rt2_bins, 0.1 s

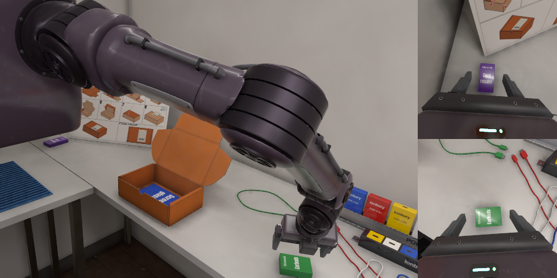R 458 -466 868, 43 25 -87, 51 -86 0, 101. L 420 608 869, 50 4 -87, 7 -100 0, 71. Base. Camera -207 -679 1387, 74 57 -37, 63 -77 8

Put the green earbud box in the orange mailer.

0 127 128 115 128 128 128 20 127 127 116 128 128 128 89 128 128 128
